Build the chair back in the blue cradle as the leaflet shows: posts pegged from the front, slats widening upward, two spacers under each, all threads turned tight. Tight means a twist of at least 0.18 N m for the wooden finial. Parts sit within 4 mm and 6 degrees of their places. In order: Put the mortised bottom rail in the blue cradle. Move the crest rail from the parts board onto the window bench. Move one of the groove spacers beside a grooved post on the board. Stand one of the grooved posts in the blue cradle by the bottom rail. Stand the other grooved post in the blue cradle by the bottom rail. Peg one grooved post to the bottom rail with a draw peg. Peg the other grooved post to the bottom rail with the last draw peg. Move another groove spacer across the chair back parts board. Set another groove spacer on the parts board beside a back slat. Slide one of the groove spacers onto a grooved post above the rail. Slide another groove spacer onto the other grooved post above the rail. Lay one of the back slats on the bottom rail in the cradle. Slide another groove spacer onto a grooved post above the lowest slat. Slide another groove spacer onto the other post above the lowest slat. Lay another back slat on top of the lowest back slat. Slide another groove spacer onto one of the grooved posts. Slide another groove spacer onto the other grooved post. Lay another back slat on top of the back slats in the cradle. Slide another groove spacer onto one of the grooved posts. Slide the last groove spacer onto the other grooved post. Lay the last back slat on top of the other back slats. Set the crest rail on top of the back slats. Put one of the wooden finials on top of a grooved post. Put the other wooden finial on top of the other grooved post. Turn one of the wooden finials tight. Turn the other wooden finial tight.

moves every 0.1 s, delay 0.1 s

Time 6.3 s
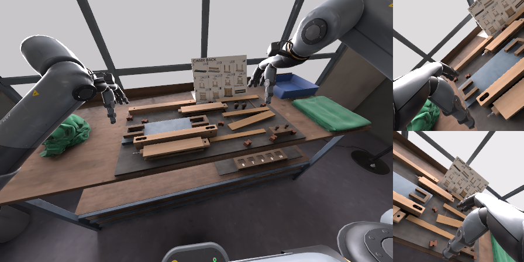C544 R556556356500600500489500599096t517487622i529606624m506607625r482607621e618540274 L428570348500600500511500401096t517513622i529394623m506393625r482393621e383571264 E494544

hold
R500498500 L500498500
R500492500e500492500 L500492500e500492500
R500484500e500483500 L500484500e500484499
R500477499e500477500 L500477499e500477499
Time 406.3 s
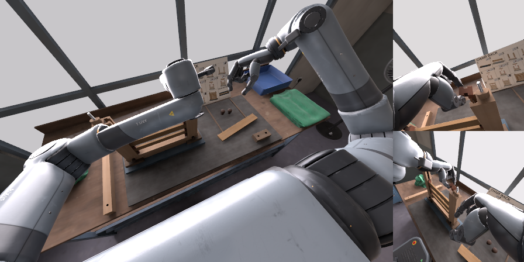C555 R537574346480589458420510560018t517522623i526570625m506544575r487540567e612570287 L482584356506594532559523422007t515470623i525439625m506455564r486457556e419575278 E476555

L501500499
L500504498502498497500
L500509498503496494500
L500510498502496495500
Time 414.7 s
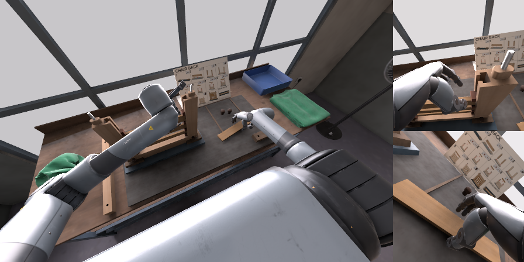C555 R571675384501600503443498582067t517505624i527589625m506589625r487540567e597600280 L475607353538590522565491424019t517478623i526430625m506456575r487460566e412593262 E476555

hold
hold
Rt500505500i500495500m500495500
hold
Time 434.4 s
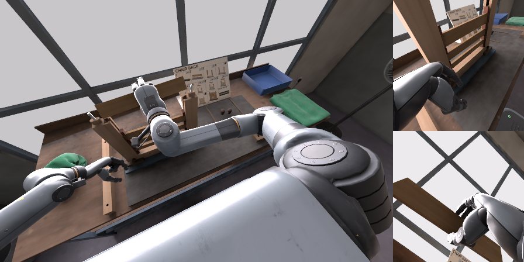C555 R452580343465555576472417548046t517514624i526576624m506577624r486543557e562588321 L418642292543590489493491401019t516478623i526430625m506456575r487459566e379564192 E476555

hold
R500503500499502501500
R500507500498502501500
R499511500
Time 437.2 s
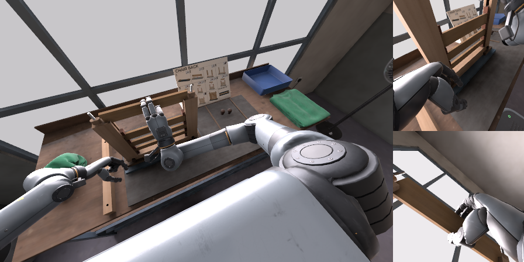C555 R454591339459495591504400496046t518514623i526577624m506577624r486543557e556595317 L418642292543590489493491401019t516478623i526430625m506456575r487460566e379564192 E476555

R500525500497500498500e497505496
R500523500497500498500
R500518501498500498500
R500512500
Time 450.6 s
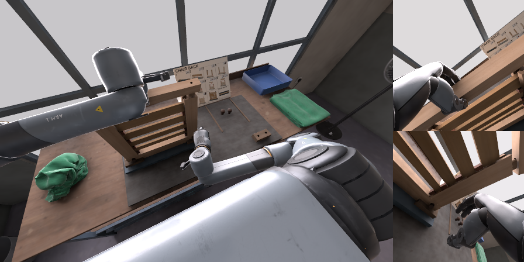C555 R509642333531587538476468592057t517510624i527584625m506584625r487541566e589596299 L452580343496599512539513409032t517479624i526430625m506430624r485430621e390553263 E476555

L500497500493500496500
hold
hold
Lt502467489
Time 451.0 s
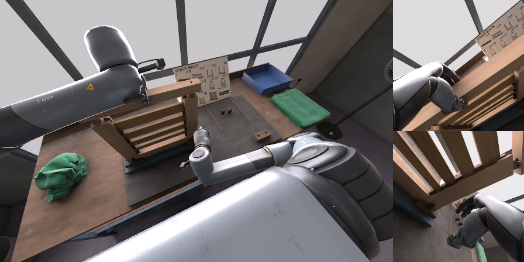C555 R509641333531587538476468592057t517510624i527584625m506584625r487541566e589595298 L452579343501600501540500408032t517479624i526430625m506430624r485430621e391551264 E476555

L501498500
L501496500
L501493500
L501489499
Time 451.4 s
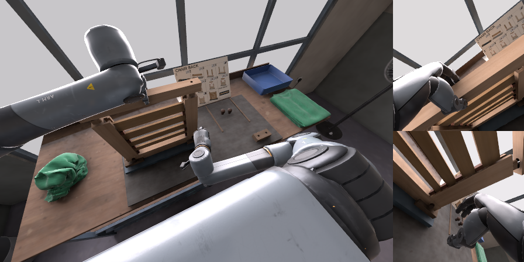C555 R509641333531587538476468592057t517510624i527584625m506584625r487541566e590595298 L453579343501600501540500408032t517479624i526430625m506430624r485430621e391551264 E476555

L500486499
L500484499
L500485499501500500500
L501487499503500502500
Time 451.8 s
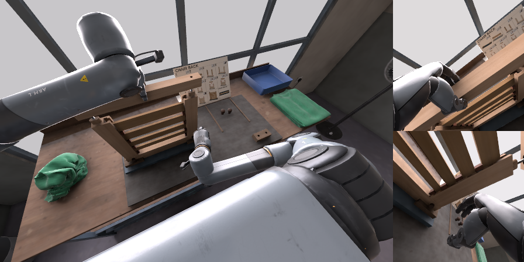C555 R509641333531587538476468592057t517510624i527584625m506584625r487541566e589595298 L453574343501600501540500408032t517479624i526430625m506430625r485430621e391549265 E476555

L501489498506500503500
L502493496509500504500
L502496495511500505500
L502498495510500505500
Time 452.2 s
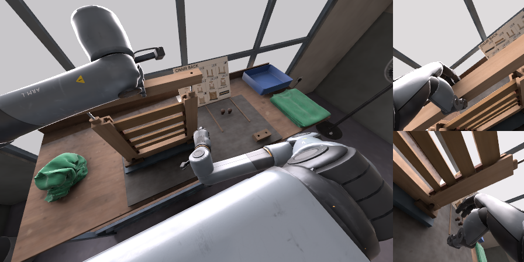C555 R509642332531587538476469592057t517510624i527584625m506584625r487541566e589595298 L453570342498600509539509409032t517479624i526430625m506430625r485430621e391548264 E476555

L501499496508500504500
L501499498
hold
hold
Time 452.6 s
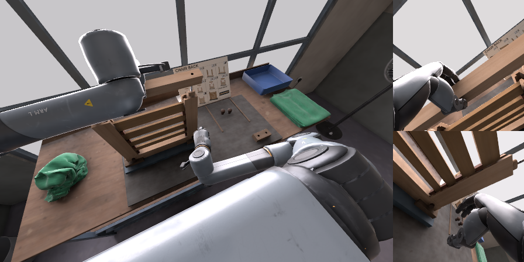C555 R509641333531587538476468592057t517510624i527584625m506584625r487541566e589595298 L453570342492598521539522410032t517479624i526430625m506430625r485430621e390549263 E476555

hold
L501501498501500500500e499497499
L501505498501499499500
L500509499
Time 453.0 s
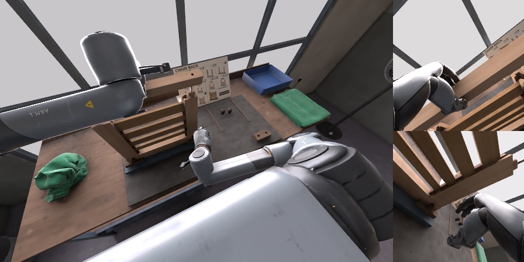C555 R509642333531587538476468592057t517510624i527584625m506584625r487541566e589596298 L454571341492597521539523411032t517479624i526430625m506430625r485430621e390548263 E476555

L499511500
L499511502
L498508504
L499505503
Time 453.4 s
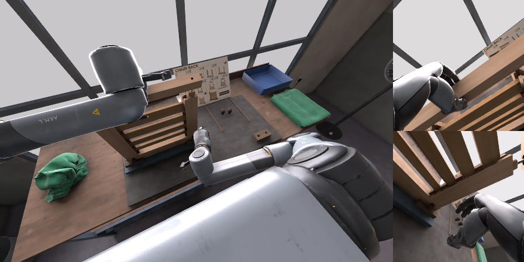C555 R509642333531587538476468592057t517510624i527584625m506584625r487541566e589596298 L453576342493597521540522411032t517479624i526430625m506430625r485430621e390551262 E476555

L500505500
L500505499
L500504499499500500500
L500502500494500498500
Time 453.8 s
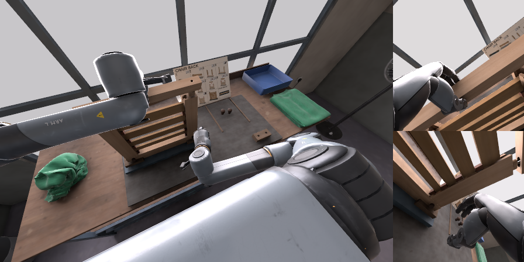C555 R509642333531587538476468592057t517510624i527584625m506584625r487541566e589596298 L453578343492597521540522411032t517479624i526430625m506430625r485430621e389552262 E476555

L500501501489500495500
L500498502487500494500
L499498502488500494500
L500498501493500496500
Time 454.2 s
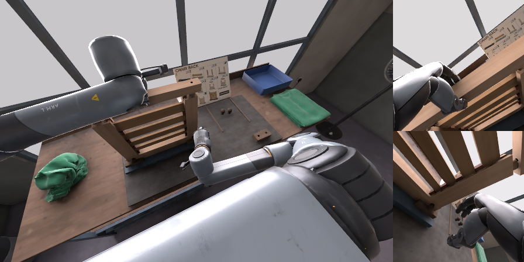C555 R509642332531587538476468592057t517510624i527584625m506584625r487541566e590596298 L453579343499600505541505409032t517479624i526430625m506430625r485430621e391552264 E476555

hold
hold
hold
hold
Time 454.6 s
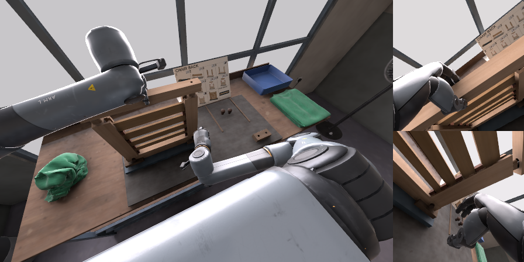C555 R509642333531587538476468592057t517510624i527584625m506584625r487541566e590596298 L453579343501600501541500409032t517479624i526430625m506430625r485430621e391552264 E476555

L501495500
L501492500
L501489500e500491501
Re499499500 L500487499t504467489
L500485499
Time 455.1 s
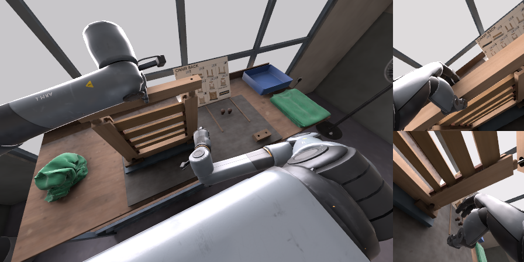C555 R509641332531587538476468592057t517510624i527584625m506584625r487541566e589595298 L453576343502600501541501409032t517479624i526430625m506430625r485430621e391550265 E476555

L500484499
L500487498503500501500
L501489497506500503500
L502493496509500505500
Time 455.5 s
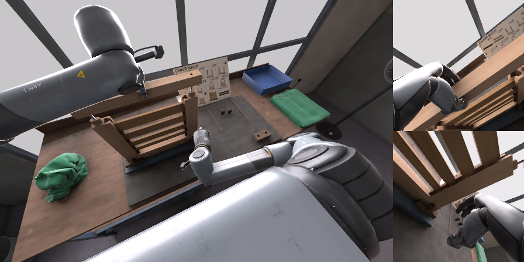C555 R509642333531587538476468592057t517510624i527584625m506584625r487541566e589596298 L453572343501600503541502409032t517479624i526430625m506430625r485430621e391547265 E476555

L502496495511500505500
L502498496510500505500
L501498497508500503500
L501499498504500502500
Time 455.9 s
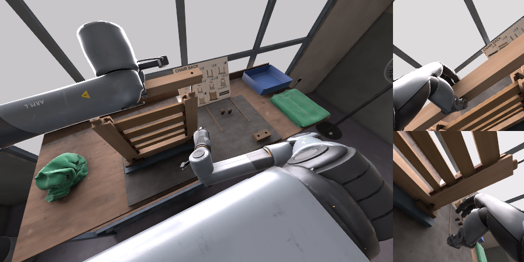C555 R509642333531587538476468592057t517510624i527584625m506584625r487541566e589596298 L453570342494598517540518410032t517479624i526430625m506430625r485430621e390547263 E476555

hold
hold
hold
L500501499
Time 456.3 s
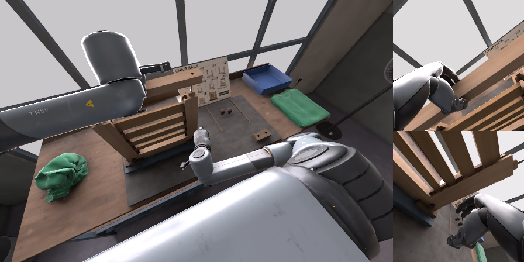C555 R509642332531587538476468592057t517510624i527584625m506584625r487541566e589596298 L454570342492598521540522411032t517479624i526430625m506430625r485430621e390548263 E476555

L500505499
L500509499
L500512500
L499510503
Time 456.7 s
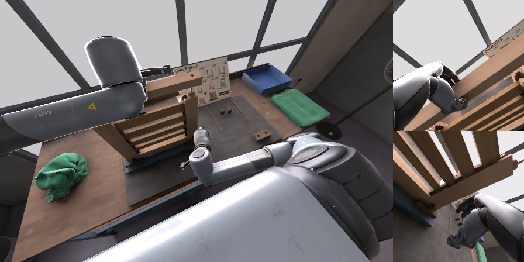C555 R509642333531587538476468592057t517510624i527584625m506584625r487541566e589596298 L453573342492598521540522411032t517479624i526430625m506430625r485430621e390549263 E476555

L499508504
L499506502
L500505500
L500504499
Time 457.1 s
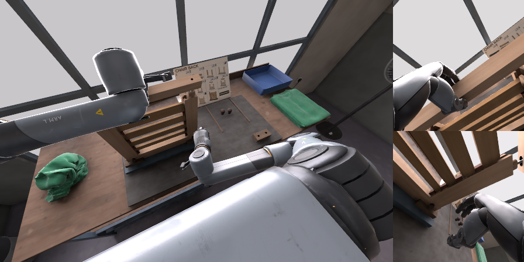C555 R509642332531587538476468592057t517510624i527584625m506584625r487541566e589596298 L453577343492598521540522411032t517479624i526430625m506430625r485430621e390551263 E476555

L500503500
L499502501494500497500
L499503501488500495500
L499502502486500494500
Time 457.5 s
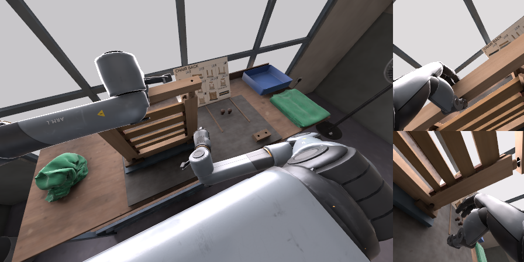C555 R509642333531587538476468592057t517510624i527584625m506584625r487541566e589596299 L453578343494598518540519410032t517479624i526430625m506430625r485430621e390552263 E476555

L498502502488500494500
L499502501493500496500
L499502499497500499500
hold
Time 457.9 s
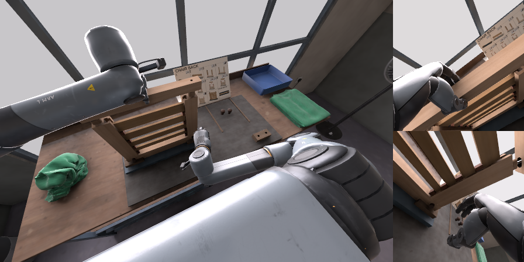C555 R509642333531587538476468592057t517510624i527584625m506584625r487541566e589596298 L453579343502600502540501409032t517479624i526430625m506430624r485430621e391551264 E476555

hold
L500499500
L500496499
L500492499
